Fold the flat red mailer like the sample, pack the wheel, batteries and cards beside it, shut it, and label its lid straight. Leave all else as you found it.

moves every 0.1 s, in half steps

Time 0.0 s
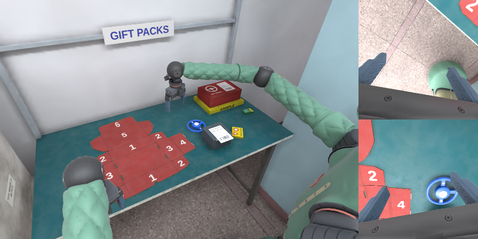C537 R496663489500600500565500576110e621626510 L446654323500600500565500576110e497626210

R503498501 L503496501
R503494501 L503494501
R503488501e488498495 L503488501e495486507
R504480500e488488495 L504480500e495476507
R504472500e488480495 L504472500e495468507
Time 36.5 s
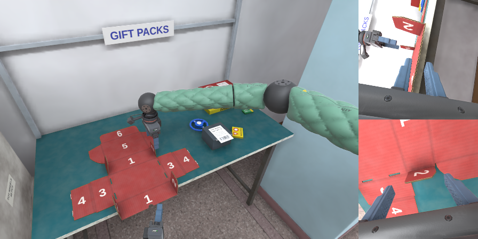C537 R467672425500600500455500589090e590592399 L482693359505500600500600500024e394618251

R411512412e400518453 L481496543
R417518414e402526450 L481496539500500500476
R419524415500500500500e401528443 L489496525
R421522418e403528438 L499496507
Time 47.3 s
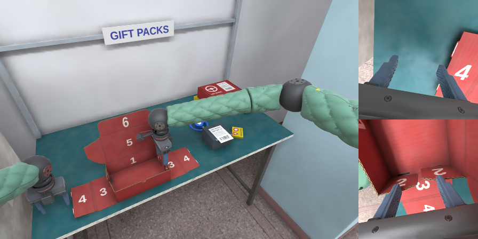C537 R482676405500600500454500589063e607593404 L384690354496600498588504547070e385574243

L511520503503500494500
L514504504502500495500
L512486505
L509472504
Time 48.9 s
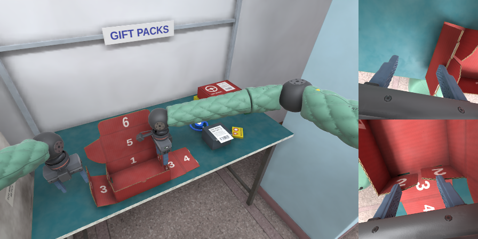C537 R482676405500600500454500589063e607593404 L406669365512599506587487547070e385570244

L556496530516500472500
L554502527516500472500
L554506527516500472500
L554512527515500473500
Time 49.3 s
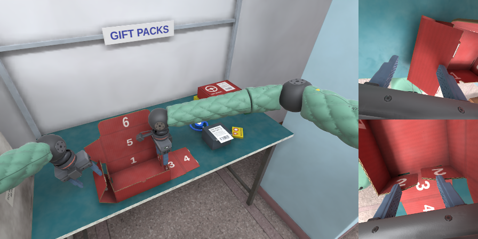C537 R482676405500600500454500589063e607593404 L418669372532593517582464544070e385573244

L557518528514500472500e502522529
L558522529513500474500
L556516530506500490500
L553510525497500506500
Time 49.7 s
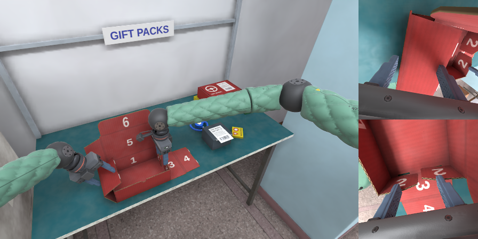C537 R482676405500600500454500589063e607593404 L430674378547585524575447540070e386577249

L540508519490500519500
L527508510487500526500e509484564
L515510506485500529500e511480568
L505512502484500532500e513480571
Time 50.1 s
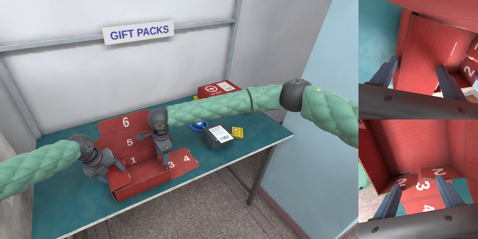C537 R482676405500600500454500589063e606593404 L436676381531594516583465544070e387573260

L503516498482500533500
L501518497481500531492
L496518498483500530500
L493518495486500528484
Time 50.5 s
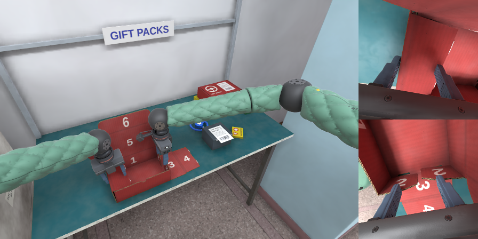C537 R482676405500600500454500589063e606593404 L436680381508600504588491547062e390569273

L488524491491500517500
L483528487495500507496e507510524
L480530486496500509500e508510526
L485524490494500513494e513506534
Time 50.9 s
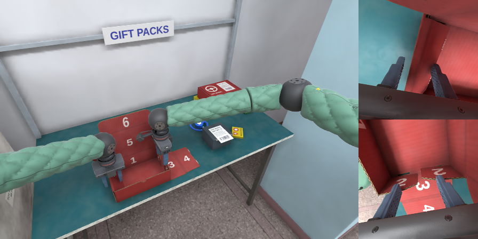C537 R482676405500600500454500589063e606592404 L432686379498600499588503547048e391569277

L492518493490500515500
L496506498491500517493
L498500497496500509500
L497498495500500500473
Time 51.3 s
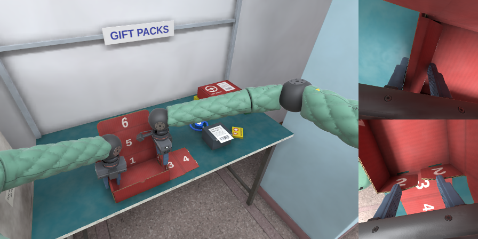C537 R483676405500600500454500589063e606593404 L431689379489599494587513547036e393569282

L494498494503500494500
L497500495506500490500
L497498495506500490500
L498496497504498491500
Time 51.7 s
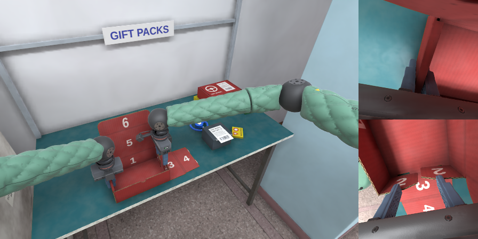C537 R482676404500600500454500589063e606593404 L430689378499600499589502546010e391571276

hold
L500496500
L500506500
L502516499
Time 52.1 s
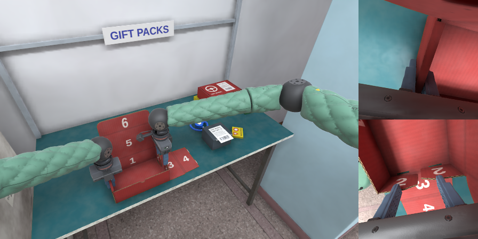C537 R482676405500600500454500589063e606593404 L430689378500600499588500547010e391571275

L502524499
L501526497e508510526
L501518497e506510519
Le504510516
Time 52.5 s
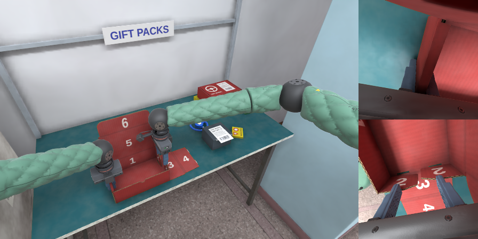C537 R482676405500600500454500589063e606593404 L430693378500600499588500547010e391572276

hold
hold
hold
hold
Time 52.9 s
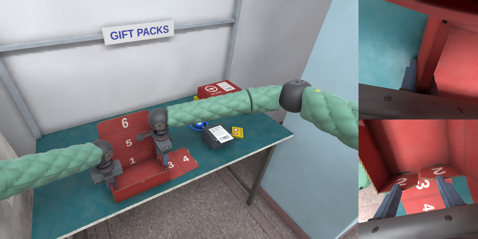C537 R482676405500600500454500589063e606594404 L430693378500600499588500547009e391572276

R509488500500508500500 L502500499500502500500
R513464502500520500500 L502498499
R517458506500538500500 L502496499
R524468510500556500506e511494503 L500496496
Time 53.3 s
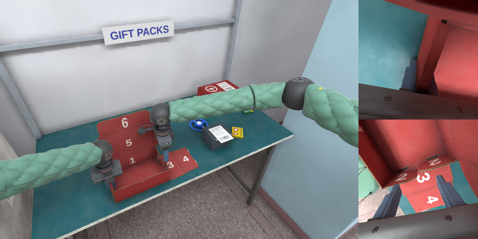C537 R485670406500600500475500597064e609592405 L430693378500600500589500546009e391572276

R529482511500566500500e515500503 L486496487
R529492511500564500500e514510501 L470496480
R527498512500564500500e512514500 L462496478
R526498513500564500500 L466498480
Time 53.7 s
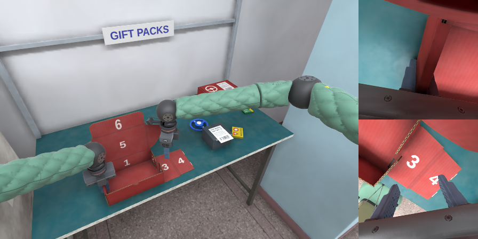C537 R491669409500600500525500597070e615591406 L423693375500600500589500546009e390572271

R527498515500566500500 L479498487
R526498513500564500500
R528496514500566500500e513514499
R531498515500566500500e516510500
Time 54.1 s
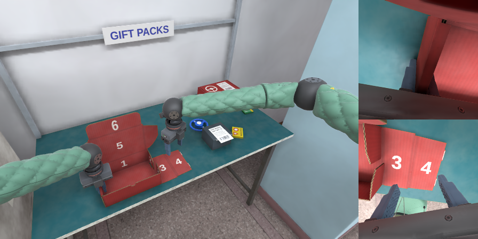C537 R496669412500600499568500573070e621593407 L421693374500600500589500546009e389573269

R540508519500562500500e525516500
R554520527500556500500e532520500
R567536533500536500500 L502496496502500499500
R575550538500516500500 L501496497502500496500
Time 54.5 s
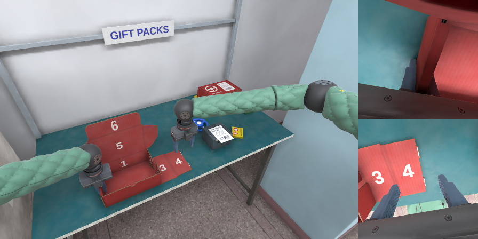C537 R509675418500600499589500546070e632596407 L421693374501600500589499546009e389573268

R571562536 L502496499502500496500
R563570531 L502496499502500496500
R539568517e509534492
R518558508 L502496499501500497500
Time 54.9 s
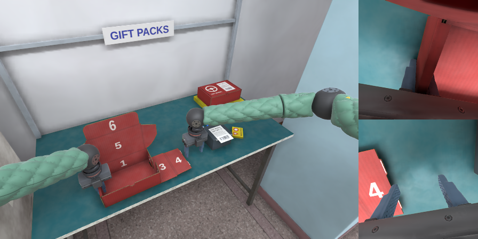C537 R520690424500600499589500545070e641603405 L421693374503600501589497546009e389573267

R498530497
R491508492
R492492493
R497484495 L503496498
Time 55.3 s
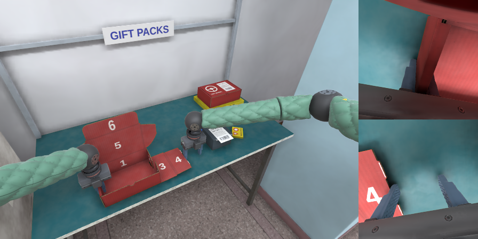C537 R518692423500600499589500545069e640605405 L421693374504600501589496546009e389573267

R494468494 L503496498501500502500
R489452493 L504496500499500503500
R482448489
R478450485e472482504 L504496500499502503500
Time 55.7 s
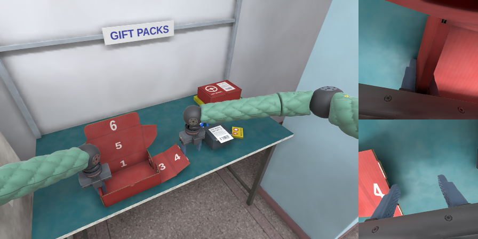C537 R515683422500600500589500545069e639601406 L420693374502600500589498546009e389573268

R473454481e465482504 L504496500499502503500
R471456482 L506496499499500503500
R469456481
R466458480499500503500
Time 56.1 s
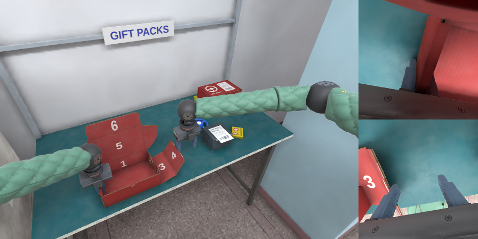C537 R509674419500600499589500545069e634597407 L421693374500600500589500546009e389573269

R452460472494500510500 L504496500
R441464465490500519500
R439476466489500525500e474526494
R443488468488500527500e482534492
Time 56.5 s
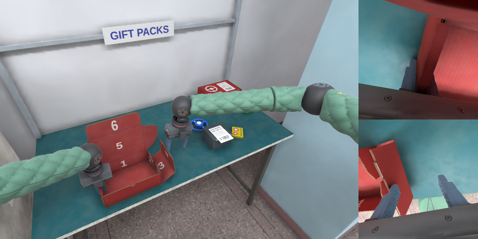C537 R496668412486599492588516545070e630598406 L421693374500600500589500546009e389573269

R446496469485500529500e487548489
R449500471485500529500
R449508471486500528500
R448512470486500528500
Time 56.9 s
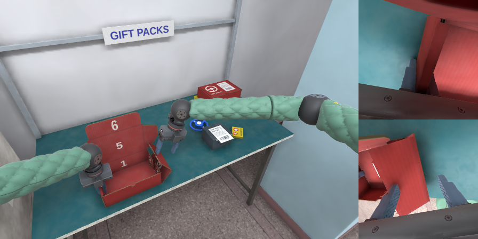C537 R484669406465592482582539542070e630608404 L421693374500600500589500546009e389573269

R448518470485500527500
R447524468487500526500e473564476
R447520468495502512500e452534484
R452512472502502496500e429502492
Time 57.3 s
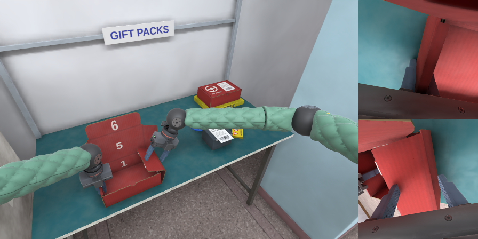C537 R472674400454585476576552538070e625618400 L421693374500600500589500546009e389573269

R465506479509500483500
R480508486513500474500
R491510492517500470500
R498512497518500467500
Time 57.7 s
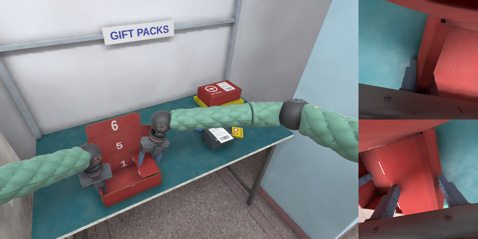C537 R467677397472595485585532543070e611611401 L421693374500600500589500546009e389573269

R503514498518500467500
R504518500516500468492
R507518501517500470500
R512520505515500473482e434480485
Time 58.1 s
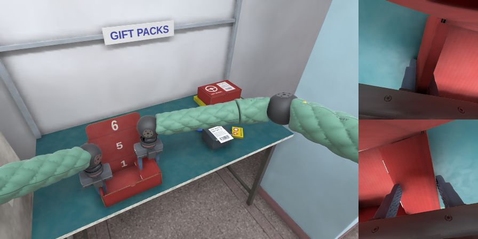C537 R468681398495600497589505545053e597604399 L421693374500600500589500546009e389573269

R518520508509500483500
R520526507503500494496
R524530510505500493500
R521526509506500487494
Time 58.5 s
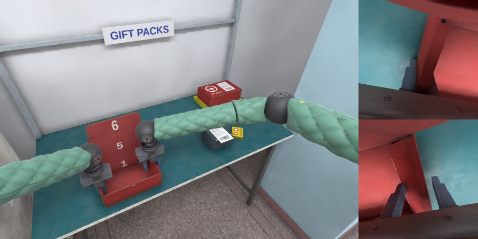C537 R472687400503600502589496545042e594603399 L421693374500600500589500546009e389573269

R514516504507500484500
R507508501507500484494
R504500500
R508498502500500500473
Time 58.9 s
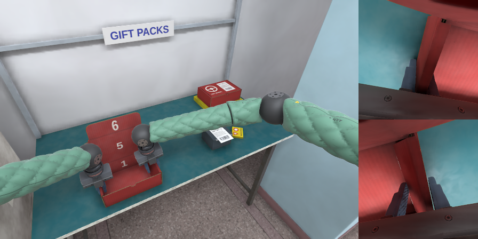C537 R472689400511599505588488545028e590602397 L421693374500600500589500546010e389573269

R509496504498500508500
R506498499495500512500
R504498500494500510496
R503496501494500510500
